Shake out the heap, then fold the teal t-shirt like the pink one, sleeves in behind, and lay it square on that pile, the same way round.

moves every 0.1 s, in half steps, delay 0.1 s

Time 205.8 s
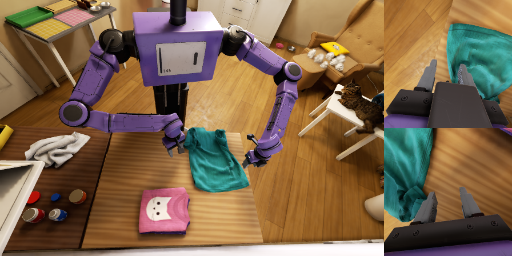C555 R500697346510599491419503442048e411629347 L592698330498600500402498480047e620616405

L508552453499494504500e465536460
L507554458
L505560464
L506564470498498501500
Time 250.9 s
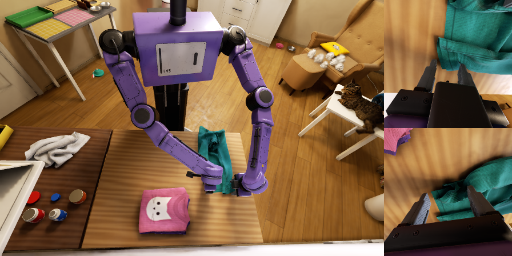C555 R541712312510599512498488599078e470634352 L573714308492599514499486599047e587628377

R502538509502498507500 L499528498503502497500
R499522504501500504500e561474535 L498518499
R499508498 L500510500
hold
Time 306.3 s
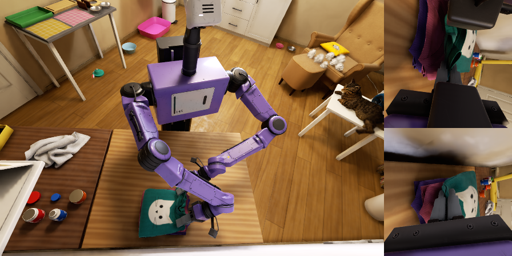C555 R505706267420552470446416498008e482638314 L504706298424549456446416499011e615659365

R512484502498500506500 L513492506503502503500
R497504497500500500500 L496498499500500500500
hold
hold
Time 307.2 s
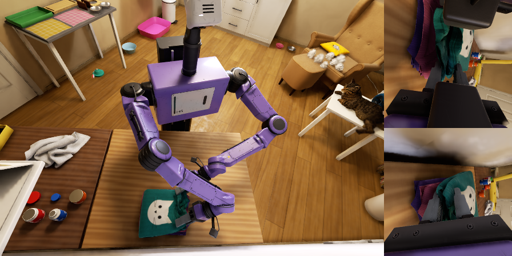C555 R506706267420552470446416498027e482637314 L504705298424549456446416499025e615658365

hold
hold
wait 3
R498496499499500502503 L502496501502500501503
R502488501 L506490502501502503500
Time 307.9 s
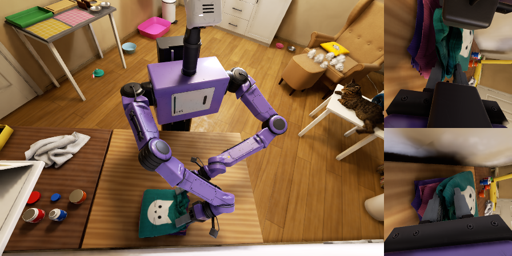C555 R506706267420552470446416498027e482637314 L504705298424549456446416499027e615658365

R511486504499500504500 L514486507
R523484508499500504500 L522486510501502504497
R530486512498500506500 L529488514500500506500
R535488516500500506500 L535490514500500506500
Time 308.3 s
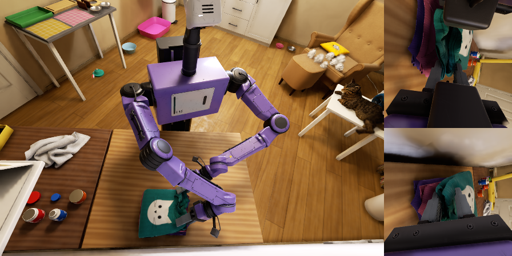C555 R507704268419551470447415498030e484637315 L506703299423548457448415499027e617655366

R535490516500500506497 L535492516500500506500
R535492516500500506500 L535492514500500506500
R535492514 L533492515
R535492516 L535492516
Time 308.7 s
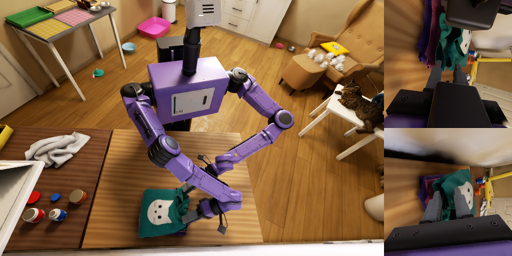C555 R513702270417548470450413498027e490638318 L512702301422545457451413499027e622651369

R535492516 L535492516
R535492516 L533490515e520478522
R533490515501500496500 L531490515499500496500e524488527
R531486515501500492500 L529486514501500492500e521494526
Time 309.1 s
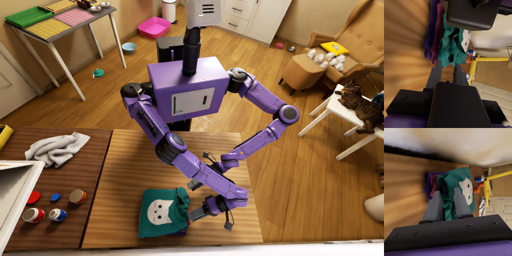C555 R519701273417547470451413498027e496639322 L518700304421544457452412499027e626646372

R530480512500500487500 L530482512501500485500
R528476512500500483500 L527478514501500484500
R524472510500500481500 L524474510500500481500
R520470509501500479504e477464486 L520472511501500479504
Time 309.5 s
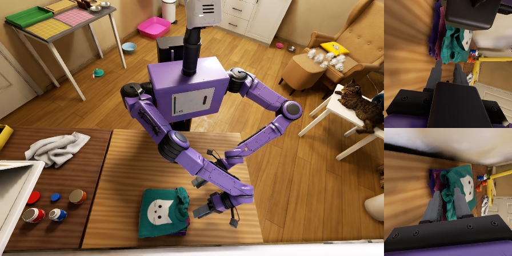C555 R524698275420552470446416498027e498637323 L523697306424549457446416498027e629643377

R514470509501500477500 L514470509501500477500
R508470507503500473503 L510468508501500473503
R504470508502500471500 L504468508502500471500
R504468506502500471500 L504468506502500471500
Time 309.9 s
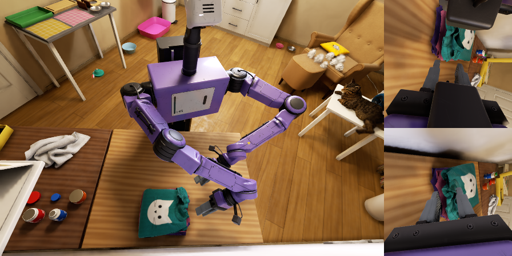C555 R527693277427562470436423498034e493630320 L526693308431558457436423498034e630637377

R504472506500500475500 L502472505502500475500
R503476503500500481500 L503478503500500481500
R501486503 L501486503500500487500
L502494501500500494503
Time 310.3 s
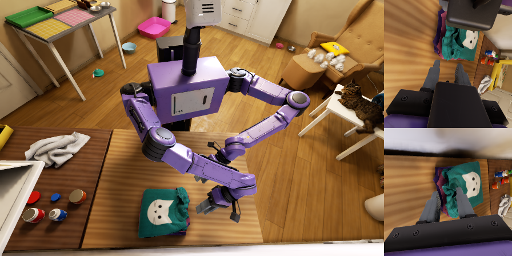C555 R528688277438572470425434498034e485623317 L527688309441568457425434498034e628629376

R500498500501500498500 L500498500
L500500500
hold
hold
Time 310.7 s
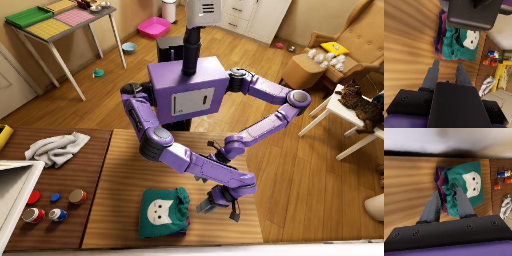C555 R528687277439574470423436497034e484622317 L527687309443570457423436498037e627627375

hold
hold
R487490506501502496505
R473478510503502491511 L499498502501500498500
R452462517505502480500e412456478 L497498501
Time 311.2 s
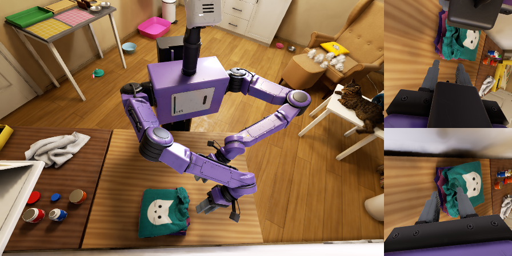C555 R527687278439574470423436497039e484622316 L527687309442570457424436498037e627627375

R437452523505502474506e388454476 L495496502499500496500
R427450528506504470500 L493496502500502494500
R422452530506504470505 L493496502501502492500
R418458531507504473500 L492496499505502487500
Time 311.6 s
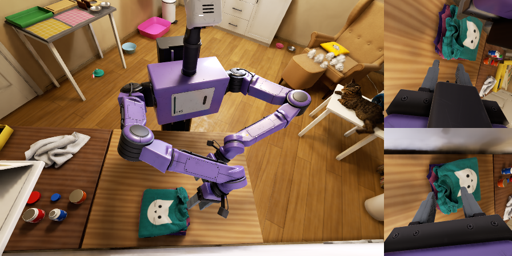C555 R518680281449582473416447497051e467614313 L527687309444571458422437498037e627626375

R415464532509504474506 L489496496506502483497
R411468533508504475500 L484494492506502481500e463476466
R409470532508504475505e361506522 L478496490507502479500
R408474534508504475500 L474496489507504479500
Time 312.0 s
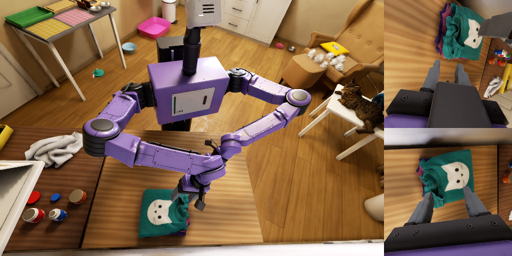C555 R505674287463590477408461497062e444610314 L525686308450577460417444497034e623622371

R409478537508504475506 L471496486505504479500
R409486538508502475500 L469498485506504477500
R409492538508502475507 L468500483509504474500
R408496540510502476500 L465504479512504470500
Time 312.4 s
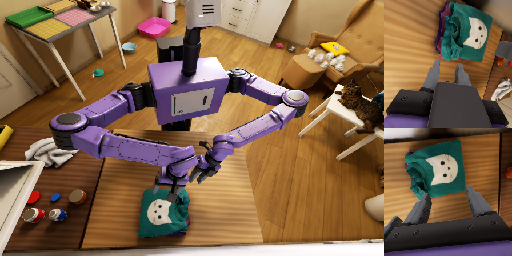C555 R490670293476595481403475497073e421613321 L520685306459584464411455497034e614618365

R407500544510502476507 L460506476514504467500
R410500547510502476500 L455510472514504465500e392482450
R411500550510502478504 L451512470514504465500e385492452
R415500556510502482500 L452518473515504463500e381502457
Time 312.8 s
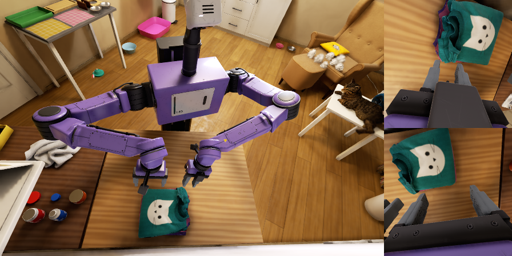C555 R475669300490598485401490497087e400622333 L514686302474592471404472497034e599613357

R421500557511500487500 L456524474516502465500
R435500554511500493500 L464528481513502468500
R452500543510500497500 L474530485510500476500
R472500526 L484520492505500485500
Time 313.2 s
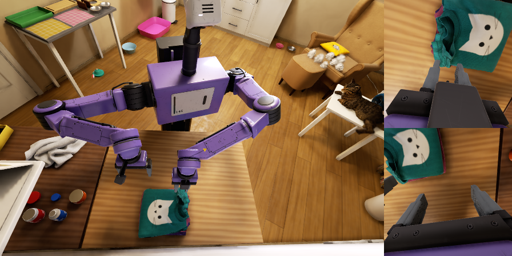C555 R461669309500600490400500497091e388634349 L506690298494598480400493497034e579614351

R489500513 L495512496
L500504500501500498500
L503500499
hold
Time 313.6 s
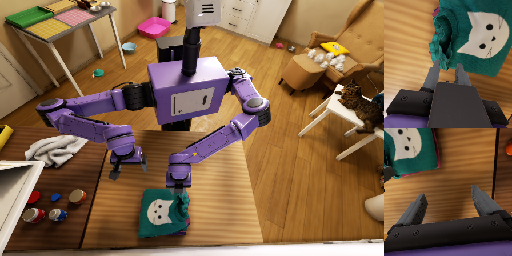C555 R458669313500600493400500497091e386637353 L504693297500599483400500497034e572616350

hold
L503510499
L503520497
L505532498
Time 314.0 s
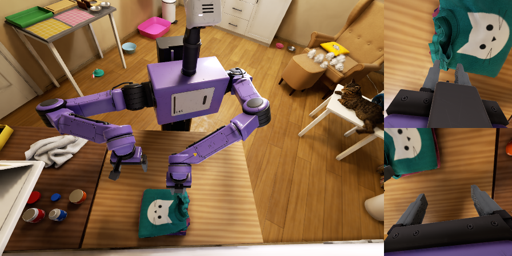C555 R458669313500600493400500497091e386637353 L504693297500599483400500497034e572616350

L503536499e500522494
L500536500
L500530500
L500520500
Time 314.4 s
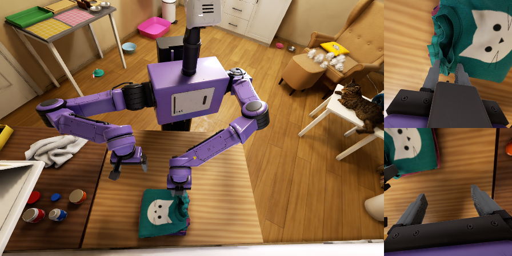C555 R458669313500600493400500497091e386637353 L505699297500599483400500497034e572619349

L500510500500500500493
L502504501
L504502501500500500492
L506500500
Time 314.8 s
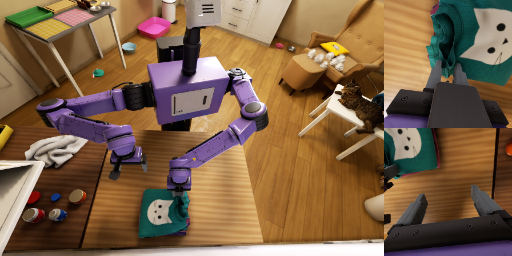C555 R458669313500600493400500497091e386637353 L505701297500599483400500497019e572620348

L506500500500500500493
L506500500
L506500500500500500496
L506500500
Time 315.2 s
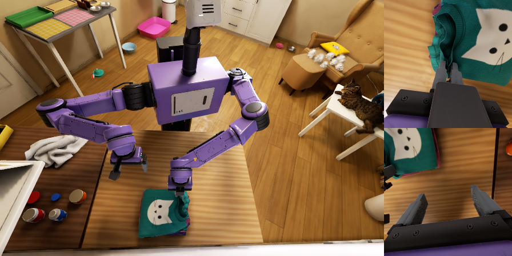C555 R458669313500600493400500497091e386637353 L506701297500599483400500497006e573620348

L506500500500500500495
L506500500
hold
hold
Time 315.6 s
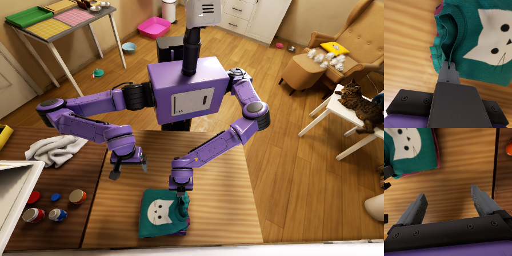C555 R458669313500600493400500497091e386637353 L507701297500599483400500497003e574620348

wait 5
L504500501498500506500
L506500502499500515500
L510498501498500525500
L514498503499500534500e580520508
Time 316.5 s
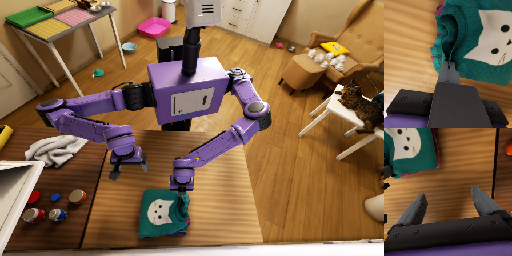C555 R458669313500600493400500497091e386637353 L507701297498598482400497497003e576620349

L514498503497500539500e591530512
L515498501498500542500
L513498500498500542500
L513500500498500542500
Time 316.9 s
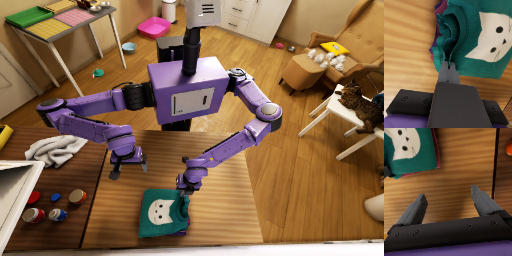C555 R458669313500600493400500497091e386637353 L509701297478596482403477497003e589624350

L513502500498500542500
L510504501498500542500
L510506501498500542500
L508506501498500542500e560572533
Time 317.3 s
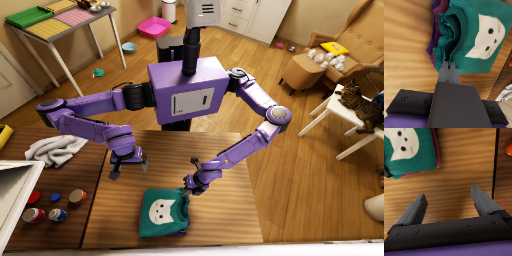C555 R458669313500600493400500497091e386637353 L511701297456588481411454497003e602631354

L508508501498500542500
L508508501498500542500
L508508501498500542500
L506506500496500541500
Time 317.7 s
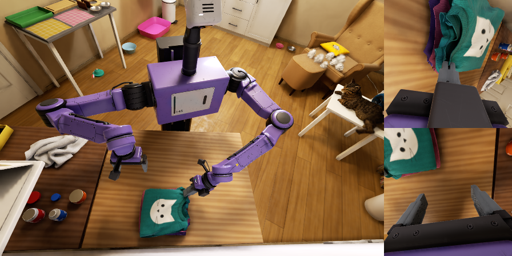C555 R458669313500600493400500497091e386636353 L513702297436575481424435498003e611643359

L506506500498500535500
L504504499499500527500
L504504499499500516500
hold
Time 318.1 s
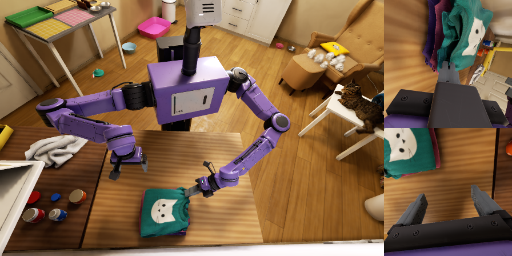C555 R458669313500600493400500497091e386636353 L514703297422560480440420498003e616654365

L500500500
hold
hold
hold
hold
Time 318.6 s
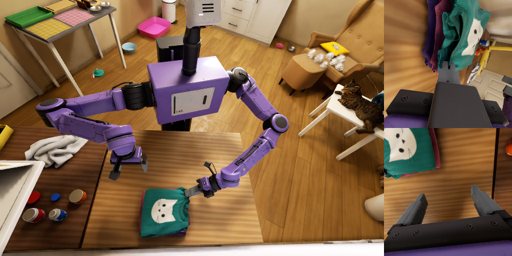C555 R458669313500600493400500497091e386636353 L514704297420557480442418499003e616656366

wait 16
L498500499501500503500
L494500498502500505500
L492500497
L492498499501500504500
L494494500
